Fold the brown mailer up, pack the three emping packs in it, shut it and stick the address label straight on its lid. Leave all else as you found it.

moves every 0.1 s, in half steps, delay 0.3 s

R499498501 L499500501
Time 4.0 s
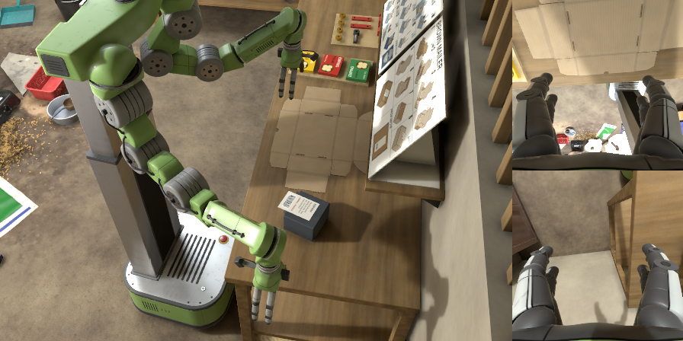C550 R498829421500600500530500595126t518426647i518574647m482574647r482426647e444782474 L522816621500600500470500405126t518574647i518426647m482426647r482574647e451781608

hold
L499502496497502500500
L501504489496504498500
L501508480492508497500
L504510472489512497500
L506514462485516495500
L508516452482518495500e497512497
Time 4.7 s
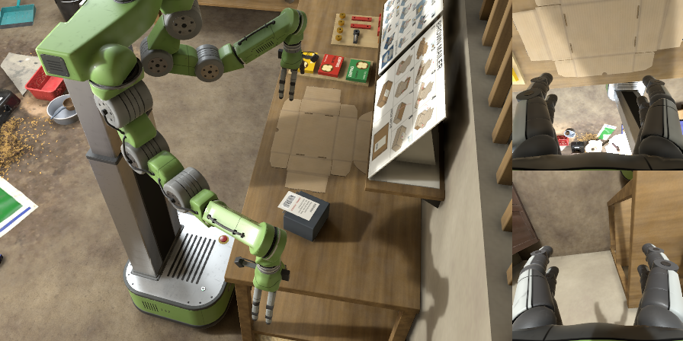C550 R498829421500600500530500595126t518426647i518574647m482574647r482426647e444782474 L522817619501600498468499405126t518574647i518426647m482426647r482574647e451782607

L509518444479520492500e495510497
L509518438477522489500e492512497
L510518430474526486500
L510516424470528484500
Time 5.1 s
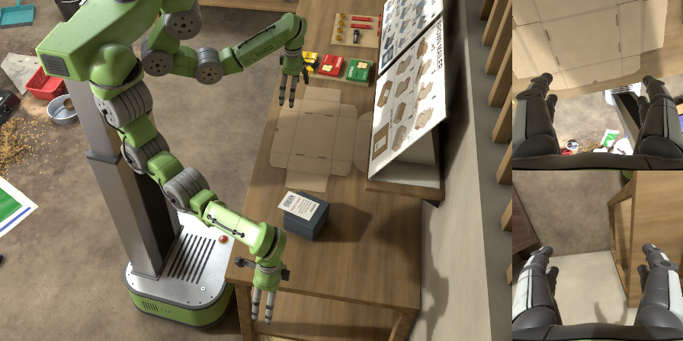C550 R498829421500600500530500595126t518426647i518574647m482574647r482426647e444782474 L524820610503599487457490410126t518574647i518426647m482426647r482574647e450784607

L510514418467530481500
L511510413467530478500e486520496
L510506408466530474500
L510502406464530468500
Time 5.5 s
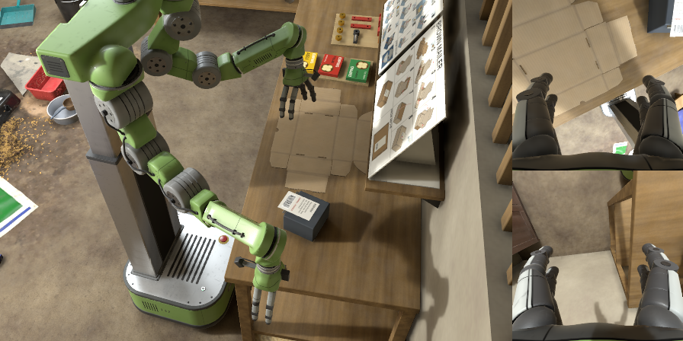C550 R498829421500600500530500595126t518426647i518574647m482574647r482426647e444782474 L526823597508595471442481421126t518574647i518426647m482426647r482574647e449788606

L510496406462530464500
L510488406463528461500
L509482411461524457500e476522497
L509478417463520452500
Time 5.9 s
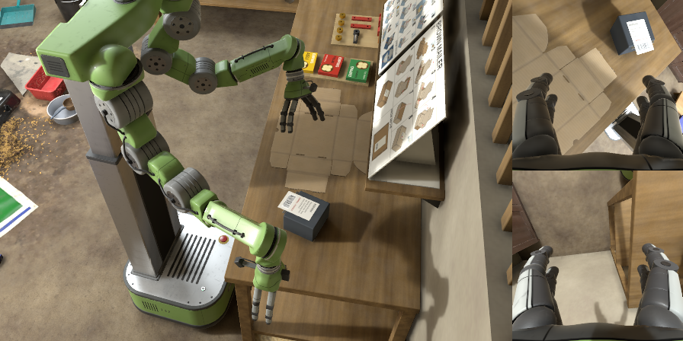C550 R498829421500600500530500595126t518426647i518574647m482574647r482426647e444782474 L530824574516581444420477444126t518574647i518426647m482426647r482574647e445793605

L507474424463516450500
L510468433465510446500
L510466445468504443500
L511464458471496443500
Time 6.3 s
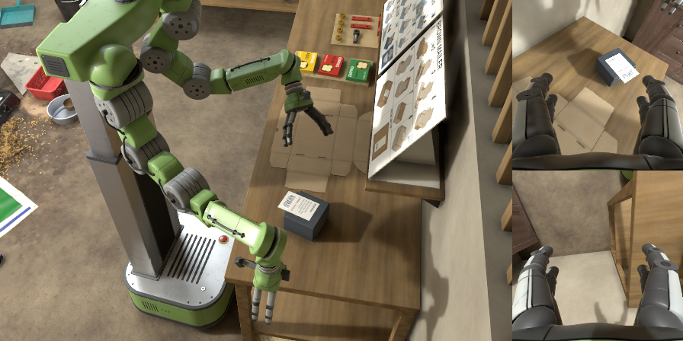C550 R498829421500600500530500595126t518426647i518574647m482574647r482426647e444782474 L532820555526558423407493463126t518574647i518426647m482426647r482574647e441798605

L513464470475488445500
L514464485478478448500
L515466502477470456500
L517468519473462470500
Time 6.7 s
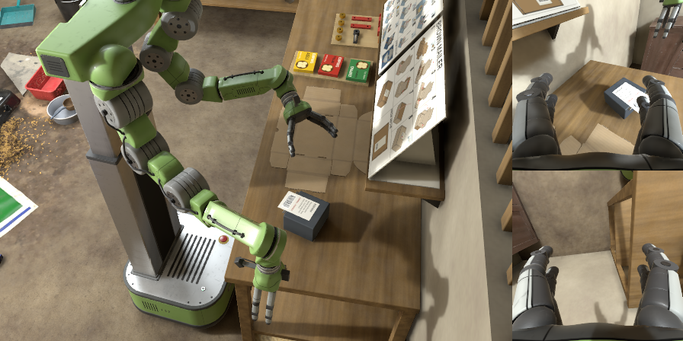C550 R498829421500600500530500595126t518426647i518574647m482574647r482426647e444782474 L535812544542527413410522463126t518574647i518426647m482426647r482574647e434804605

L521470535464458489500
L523474549448454514500
L525478564425454540500
L524484572396458563500
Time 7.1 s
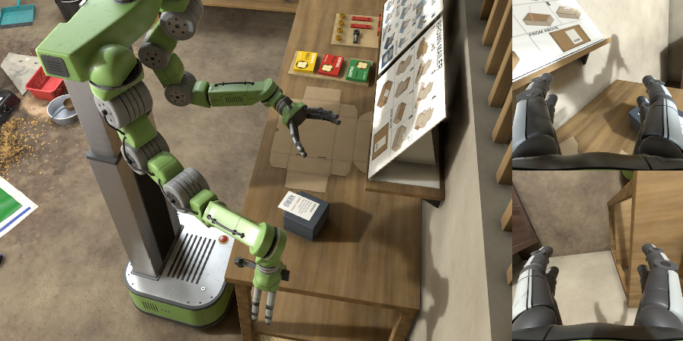C550 R498829421500600500530500595126t518426647i518574647m482574647r482426647e444782474 L539806544561503421426537444126t518574647i518426647m482426647r482574647e425807607

L522494576372466576500
L517504570364472576500
L513514563363472571500
L509522559363472566500e497486511
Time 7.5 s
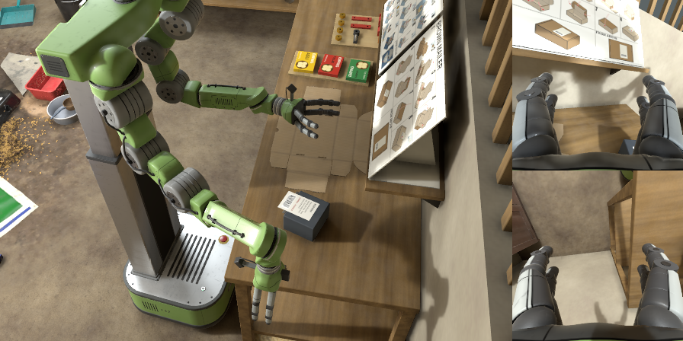C550 R498829421500600500530500595126t518426647i518574647m482574647r482426647e444782474 L546801558586488451450471418126t518574647i518426647m482426647r482574647e418806610

L506532558365466561500
L503540564363456560500
L497550566373448556500
L492550569397442549500
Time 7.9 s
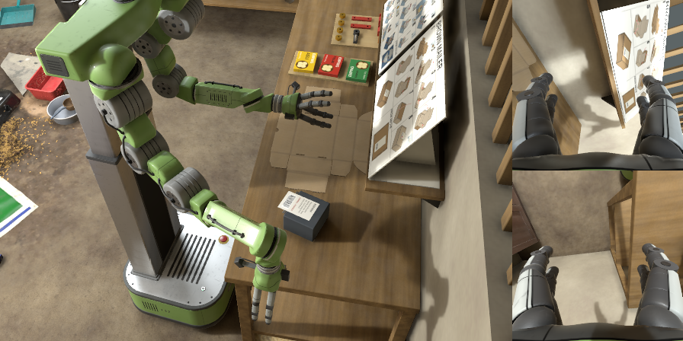C550 R498829421500600500530500595126t518426647i518574647m482574647r482426647e444782474 L549805571597499477495402482126t518574647i518426647m482426647r482574647e415802612

L487544570427442544500
L483534568454446538500
L479524564474452537500
L475518559488458538500
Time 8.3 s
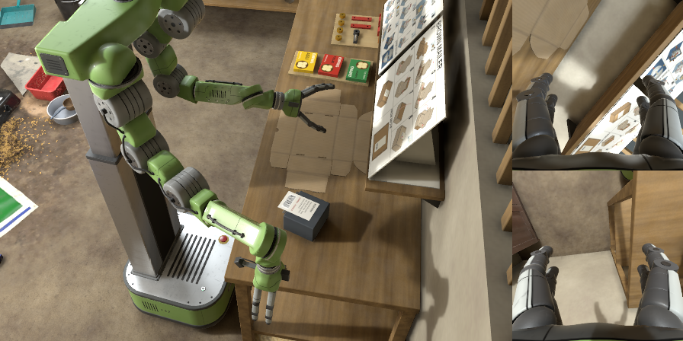C550 R498829421500600500530500595126t518426647i518574647m482574647r482426647e444782474 L548816586596528503520424563126t518574647i518426647m482426647r482574647e416803613

L470512553496466538500
L465508545498472537500
L461506535496478538500
L460504525494482538500
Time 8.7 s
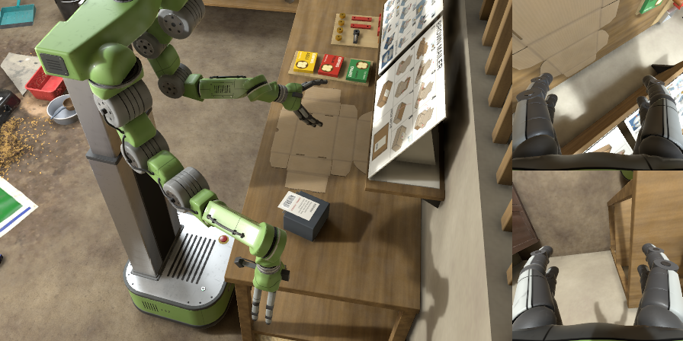C550 R498829421500600500530500595126t518426647i518574647m482574647r482426647e444782474 L543822599581553525514441580126t518574647i518426647m482426647r482574647e421802611

L458502513491484535500
L457500503487488533500
L461498495485490532500e528490489
L462494488484494530500e529498490
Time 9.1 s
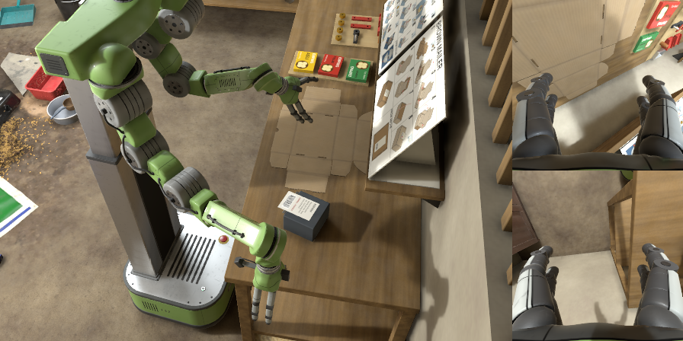C550 R498829421500600500530500595126t518426647i518574647m482574647r482426647e444782474 L536824604563571533517447583126t518574647i518426647m482426647r482574647e425798608

L464492481483496526500e528500489
L466490477480498523500e525496492
L472488474479498521500e525496492
L473484473479500519500e525494492
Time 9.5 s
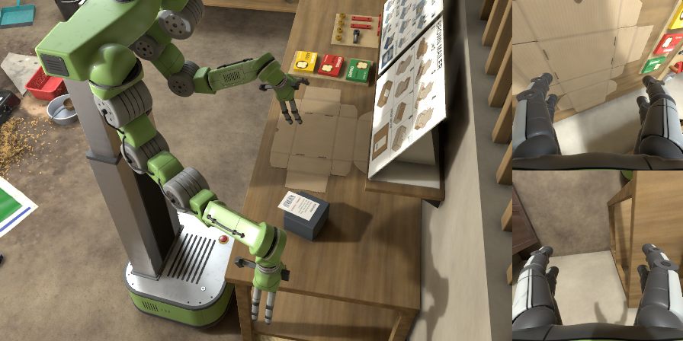C550 R498829421500600500530500595126t518426647i518574647m482574647r482426647e444782474 L526824602542587527522461590126t518574647i518426647m482426647r482574647e430796607

L478484472481500514500e520494493
L480484472482502513500e519496494
L483484472481502512500
L486484475482502510500
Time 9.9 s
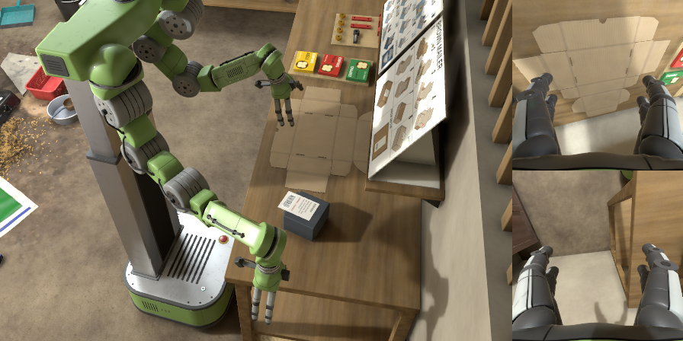C550 R498829421500600500530500595126t518426647i518574647m482574647r482426647e444782474 L520822596530594514526478594126t518574647i518426647m482426647r482574647e434796605

L489486478485502508500e510494499
L488486481488502505500e510498499
L491488484490502504500e507500499
L494490487491502502500e507498499
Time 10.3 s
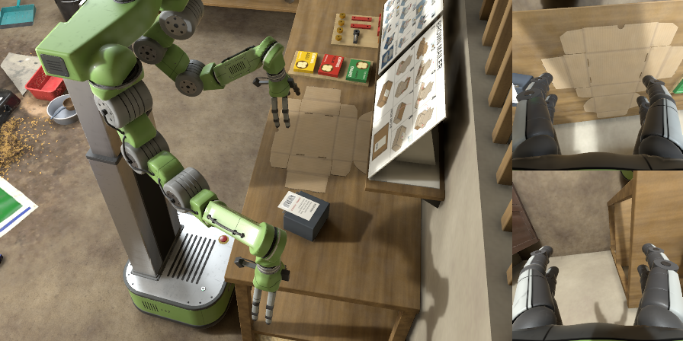C550 R498829421500600500530500595126t518426647i518574647m482574647r482426647e444782474 L517819590523597503528490595126t518574647i518426647m482426647r482574647e436795605

L495492491493502504500e507498499
L497494497496500501500e506500500
Le503500500
hold
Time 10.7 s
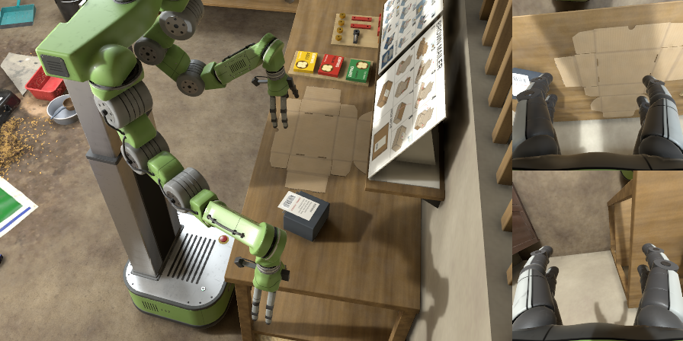C550 R498829421500600500530500595126t518426647i518574647m482574647r482426647e444782474 L515817586520598495530498595126t518574647i518426647m482426647r482574647e437794604

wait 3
L497500503
hold
L497498503
L497498503
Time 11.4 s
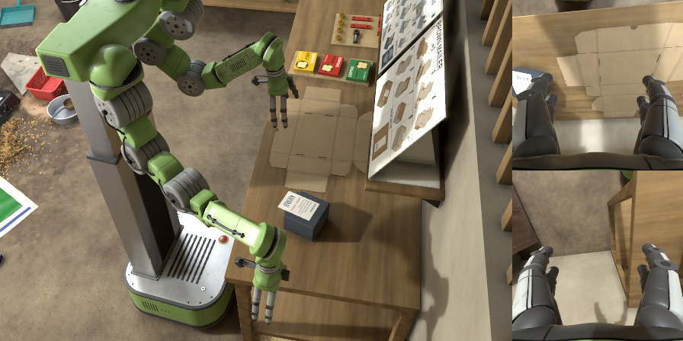C550 R498829421500600500530500595126t518426647i518574647m482574647r482426647e444782474 L515816586520598494530500595126t518574647i518426647m482426647r482574647e438794604

hold
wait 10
B499505501
B497515503
B494528505
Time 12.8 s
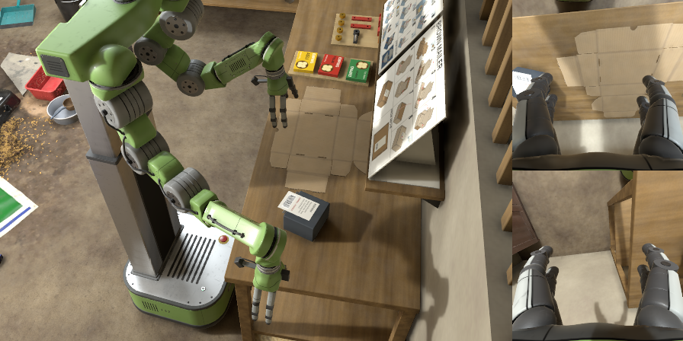C550 R498829421500600500530500595126t518426647i518574647m482574647r482426647e444782474 L515816586520598494530500595126t518574647i518426647m482426647r482574647e438794604

B491539507
B489549509
B487557511
B486561512
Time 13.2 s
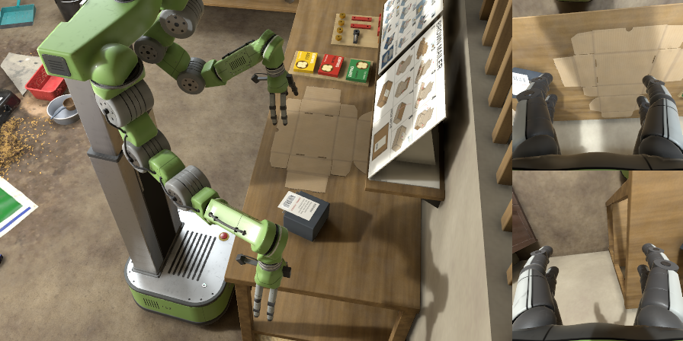C550 R500830426500600501529499596126t518426647i518574647m482574647r482426647e445782480 L515816591520598495529499596126t518574647i518426647m482426647r482574647e438794610

B485563512
B485564512
B486561512
B487556511
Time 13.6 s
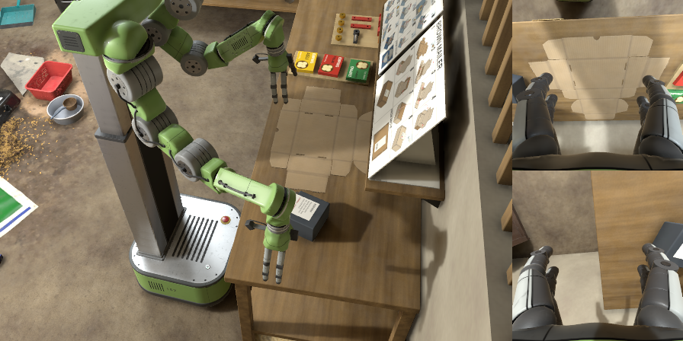C550 R505829450500600500527500596126t518426647i518574647m482574647r482426647e449782504 L516816615520598495527500596126t518574647i518426647m482426647r482574647e438794634

B489549510
B491540508
B494529506
B496517503
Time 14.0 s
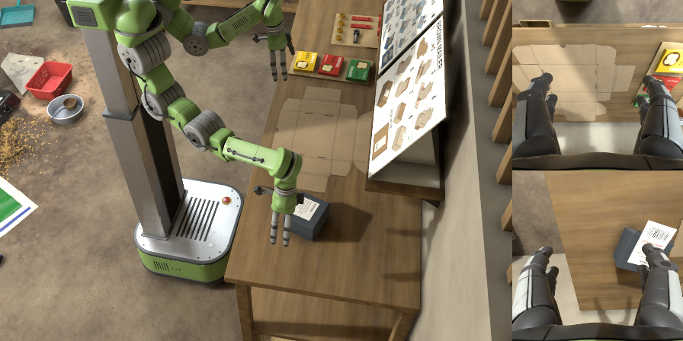C550 R511829483500600500523500597126t518426647i518574647m482574647r482426647e453782532 L516816649520598495523500597126t518574647i518426647m482426647r482574647e438794661

hold
hold
hold
hold
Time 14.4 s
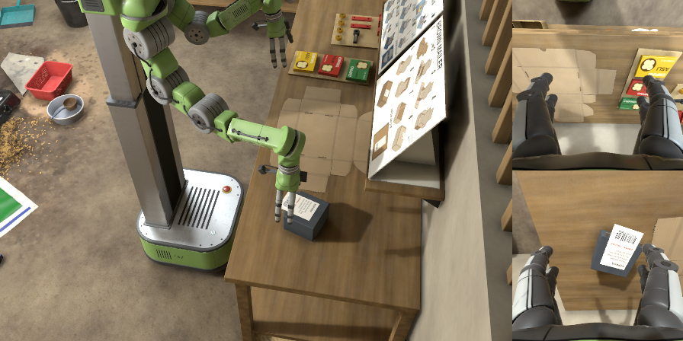C550 R514829499500600500521500598126t518426647i518574647m482574647r482426647e455782546 L516816665520598495521500598126t518574647i518426647m482426647r482574647e437794675

L498500507
hold
hold
hold
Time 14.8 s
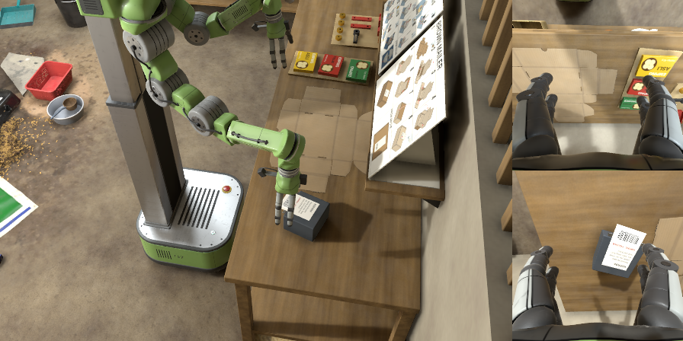C550 R514830497500600501521500598126t518426647i518574647m482574647r482426647e455782546 L515816663520598496521499598126t518574647i518426647m482426647r482574647e437794675

hold
hold
R499506501e501508499 L499506501e501508499
R497520503e500524500 L497522503e501524499
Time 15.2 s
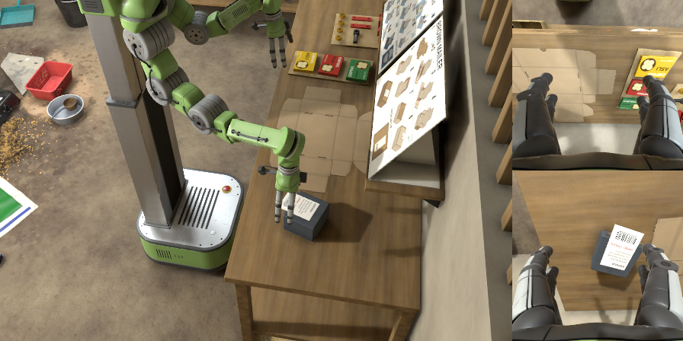C550 R514829499500600500521500598126t518426647i518574647m482574647r482426647e455782546 L515816664520598496521500598126t518574647i518426647m482426647r482574647e437794676

R498538504e500538500 L497540503e500540500
R499546501e501546499 L499548501e500546500
R499546501e501548499 L499548501e503548500
R499536501e501542499 L499538501e503542500
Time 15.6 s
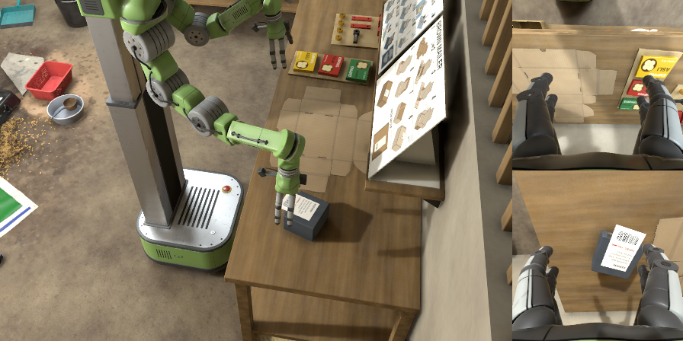C550 R513832498500600500521500598126t518426647i518574647m482574647r482426647e455784546 L515818664520598496521500598126t518574647i518426647m482426647r482574647e437796676

R499520501 L499522501
hold
hold
hold
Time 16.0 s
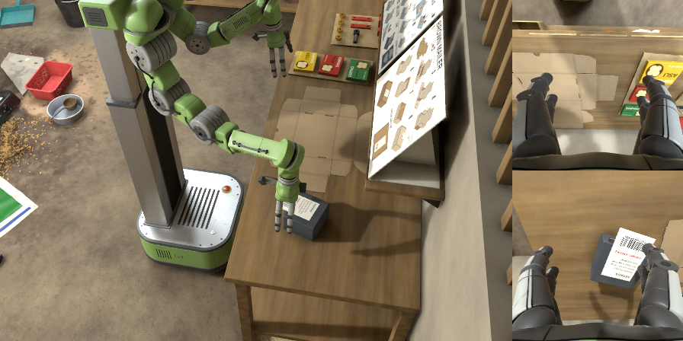C550 R513840498500600500521500598126t518426647i518574647m482574647r482426647e455794546 L515827664520598496521500598126t518574647i518426647m482426647r482574647e437806676

hold
hold
hold
hold
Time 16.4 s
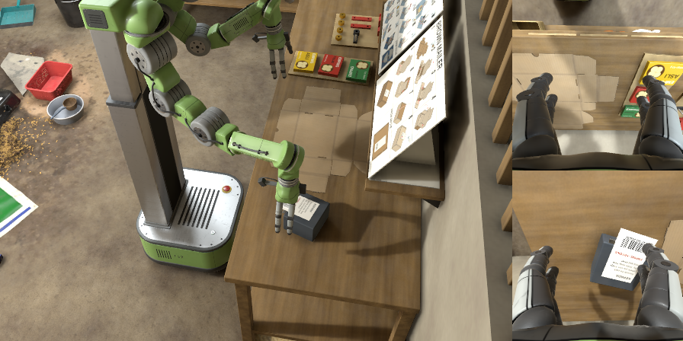C550 R513842498500600500521500598126t518426647i518574647m482574647r482426647e455795546 L515829664520598496521500598126t518574647i518426647m482426647r482574647e437807676

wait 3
R513504518500500497500t500505500i500495500m500495500r500505500 L517508498499500499500t500494500i500506500m500506500r500494500
R525510534500500494500t500511500i500489500m500489500r500511500 L537518494t500489500i500511500m500511500r500489500e530510495
R533516543500500492500t500511500i500489500m500489500r500511500 L547522493497500497500t500489500i500512500m500512500r500488500e534508496
R533514543500500492500t500509499i500489499m500489499r500511499e502516511 L546522491t500491500i500510500m500510500r500490500e536512495
R532512542500500492500t500507500i500489500m500489500r500511500 L546520491496500496500t500494500i500504500m500504500r500496500
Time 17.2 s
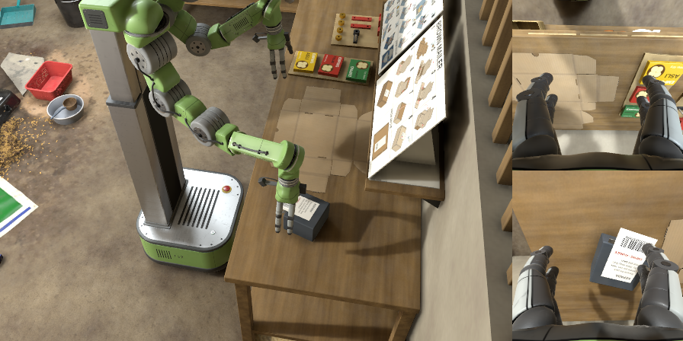C550 R514842499501600500521500598126t518427647i518572647m482572647r482427647e455795546 L516829663521598496521500598126t518573647i518428647m482428647r482572647e438807675

R532510542500500492500t500506500i500489500m500489500r500511500 L545518490496500496500t500500501i500503500m500503500r500497500
R530514543500500492500t500506500i500488500m500488500r500512500 L543520491496498496500t500495501i500517501m500517501r500483501
R532512542500500492500t500506500i500489498m500489498r500511498 L544522493496498496500t500501500i500501500m500501500r500499500
R530514540500500492500t500507500i500489493m500489493r500511493 L546522491496500496500t500497499i500505500m500505500r500494500
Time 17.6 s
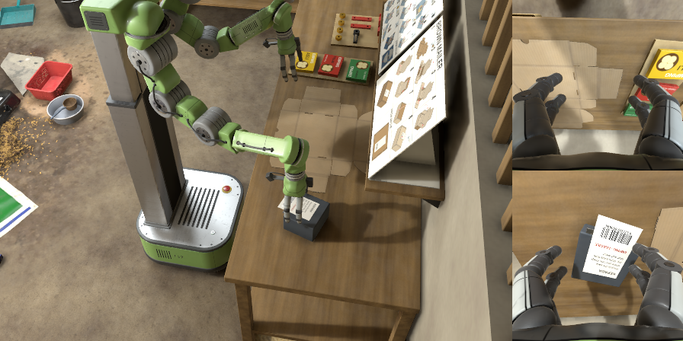C550 R522845508506600501521498598101t518441647i518557647m482557647r482443647e456799551 L527834661522597494521501598102t518559647i518441647m482441647r482559647e446810674

R532514542500500492500t500508500i500495497m500495497r500506497 L546522491t500501499i500492499m500492499r500508499
R532514542500500492500t500509498i500495494m500495494r500505494 L545522490497500497500i500495499m500495499r500505499
R532514542502500490500t500511494 L545522490496500496500
R531520544503500492500t500508497i500497499m500497499r500503499 L545522490496500496500
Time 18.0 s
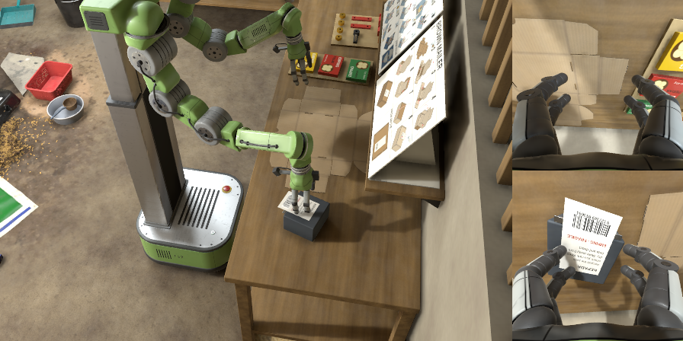C550 R529848516511599501521497598078t518449647i518543644m482543644r482457644e456802554 L536839659524597492521503598095t518558647i518447647m482447647r482553647e453813674

R531524544503500492500t500513501i500487496m500487496r500513496 L546520491496500496500
R531526544505500490500t500520502i500477493m500477493r500523493 L547522490
R531534547506500492500t500523501i500478492m500478492r500522492 L547522490497498497500
R531542547509500492500t500518499i500490497m500490497r500510497 L548524487496498496500
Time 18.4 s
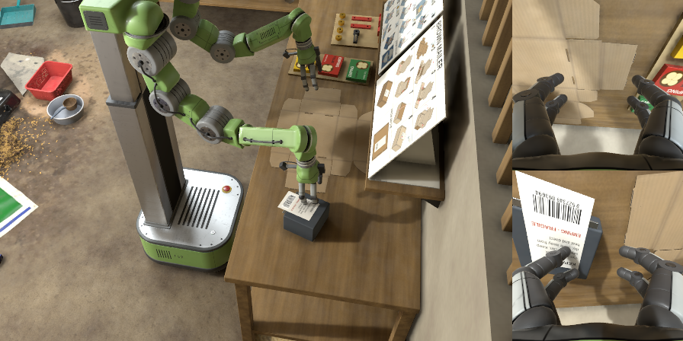C550 R536850524517599500521497598067t519455642i518538639m482538639r482462639e458804558 L546844657525596490521505598099t518558647i518442647m482442647r482557647e460814673

R533542549509498489500t500496494i500519505m500519505r500481505 L548524487496500496500
R536530540505500488500t500491494 L549524489
R532512542503500489500t500490496 L546518491496500496500
R527510543502500490500 L542518493
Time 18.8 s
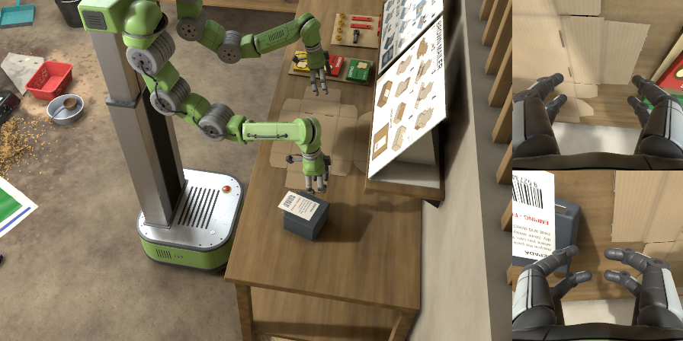C550 R542852533521598499522496598029t519471644i518516633m482516633r482484633e459806561 L555848655527596488520507598100t518558647i518442647m482442647r482558647e467814672

R527510543502500490500 L539518492498500494500
R530512540502500490500 L542520490498500494500
R532514539502500490500 L545522490496500496500
R532514539500500492500 L545522490
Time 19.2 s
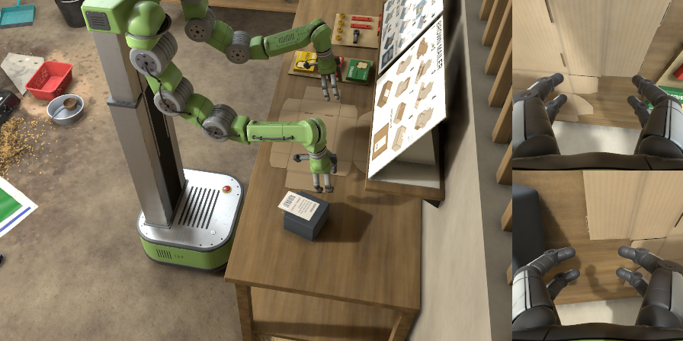C550 R549858541527596502521493597058t519462638i518536639m482536639r482464639e460809564 L565853653528595486520508598100t518558647i518442647m482442647r482558647e474814671

R528512534500500492500 L540520491497498497500
R516506524 L524512494
R504502510 L509504498
hold
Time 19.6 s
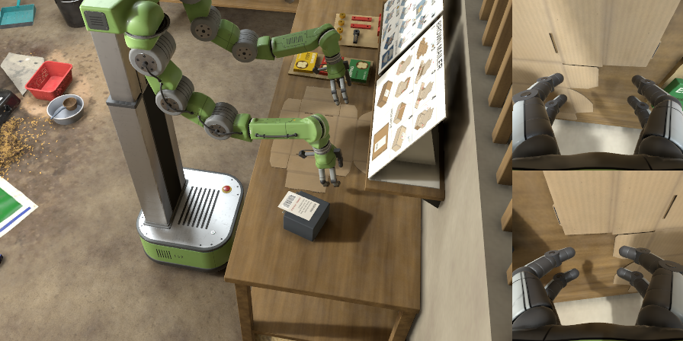C550 R556860549533595503521490597060t519462638i518538639m482538639r482463639e461809567 L574857651530594484521510597100t518558647i518442647m482442647r482558647e481812670

hold
hold
hold
R500512500 L499514501
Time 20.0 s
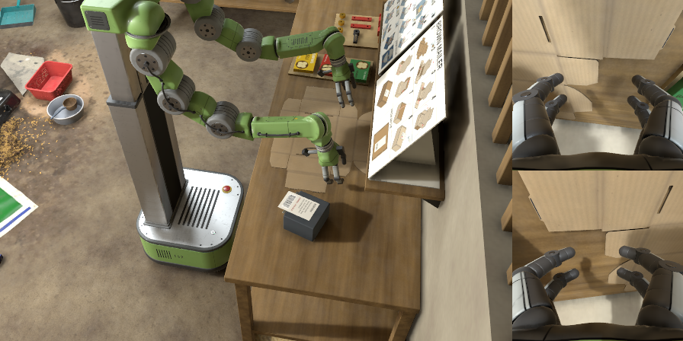C550 R559862553535594503520490597060t519462638i518538639m482538639r482463639e462810568 L579860650531594484520510597100t518558647i518442647m482442647r482558647e483811670

R497526500 L499526499
R497534500 L499534499
R496530498 L497530500
R486518502 L486518502
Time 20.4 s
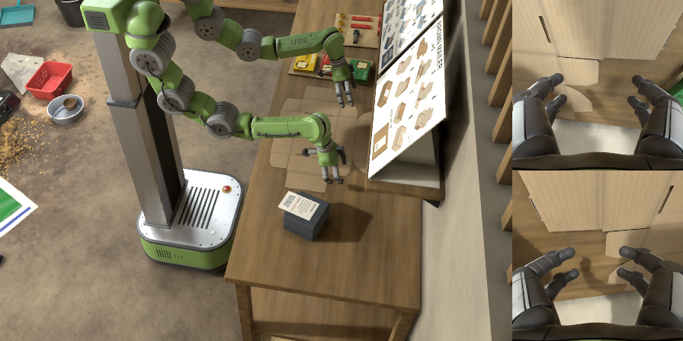C550 R559863553535594503520490597060t519462638i518538639m482538639r482463639e462810568 L579861650531594484520510597100t518558647i518442647m482442647r482558647e483811670

R470506505 L471508507499500499500
R451506511500500500500 L450506510
R435506515 L435506515
R430506517 L428506516
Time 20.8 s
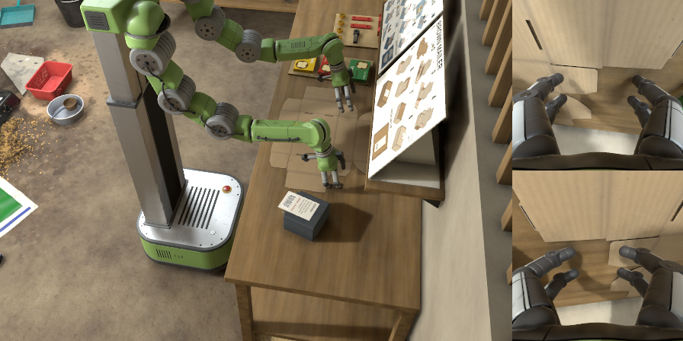C550 R559868553535594503520490597059t519462638i518538639m482538639r482463639e461811569 L579866650531594484520510597099t518558647i518442647m482442647r482558647e482812670

R428504516t500499501 L428506516
R431506516 L430506514t501499500
R431506516t500498502 L431506513t502499500
R431506516 L430506514
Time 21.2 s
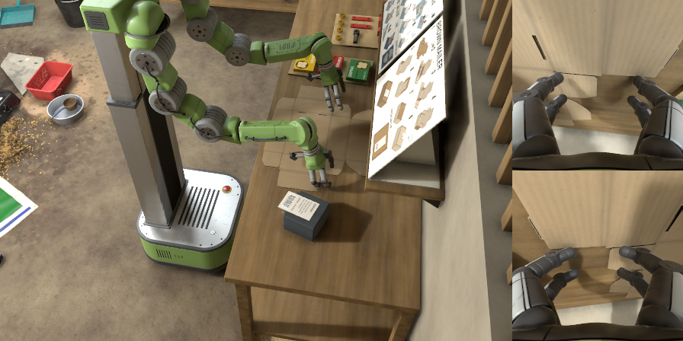C550 R548868555536593502520490597059t519463638i518538639m482538639r482463639e450817571 L568866652532593484521509597100t518558647i518442647m482442647r482558647e471818672

R431506516t500497501 L430506514
R431506516 L430506514
R433506514 L434506513
R443506514 L444506512
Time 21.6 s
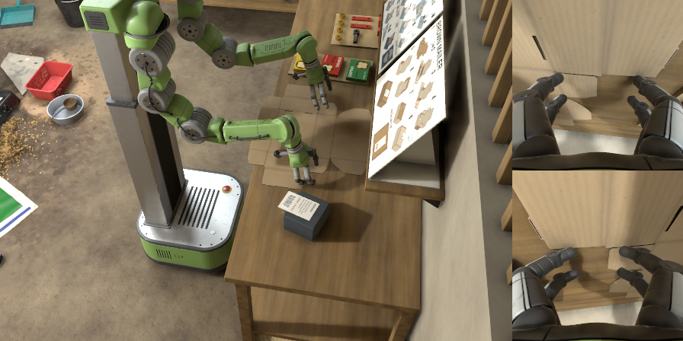C550 R534868558536593502520490598059t518463638i518538639m482538639r482463639e437821574 L554866655533593484521509597100t518558646i518442647m482442647r482558647e458822673

R458502510t500501498i500498496m500498496r500502496 L454502509
R493478507501494501500t500505493i500495493m500495493r500504493 L474486501
R524452503501488504500r500504493 L491470492499500501500
R542448502498476507500i500496496m500496496r500504496 L484470479500500500500
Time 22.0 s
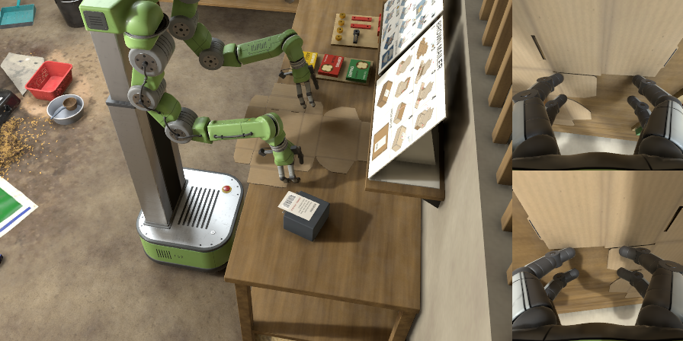C550 R522868561536593502520491598060t518462638i518538639m482538639r482463639e425823577 L542866658533593484521509597099t519558646i518442647m482442647r482558647e446823675

R541464507497468511500t500501499i500498498m500498498 L464484468t499500500
R538472509495464512500t500501499 L448492463503500500500
R536472513497464511500t500502501 L444494461503500497500
R536474513497462511500t500503502i500494498m500494498r500507498 L444496461503500497500
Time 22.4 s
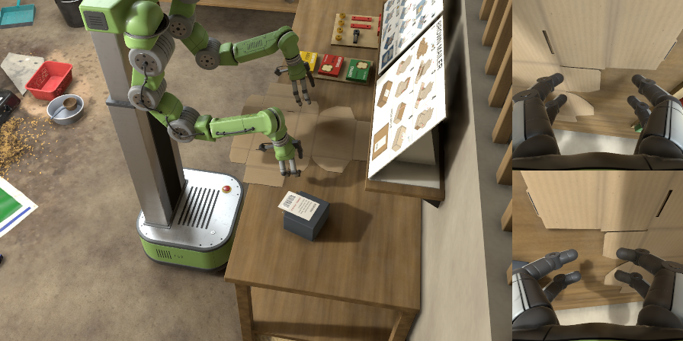C550 R524861562533594505511491599049t518467632i518532632m482532632r482467631e431820576 L538862656532593484520510597099t519558647i518442647m482442647r482558647e443823675

R539472511497462511500t500500501i500500499m500500499r500500499 L446498460
R539474511495462512500t500500498i500501500m500501500r500499500 L446498460501500499500
R540474512495464512500 L447498461
R538474512497464511500 L447498461501502499500
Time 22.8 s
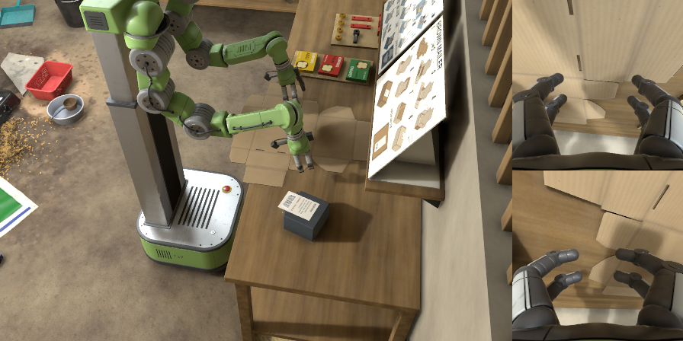C550 R532856564523597509486494599045t518469632i518530630m482530630r482470631e444815573 L527861648533593486520507598099t519558647i518442647m482442647r482558647e434823676

R538474512497464511500 L447498461503502500500
R538474512497462511500 L444498461503500500500
R538472512497464511500 L446498460501500499500
R538474512497464511500 L446498460501500499500
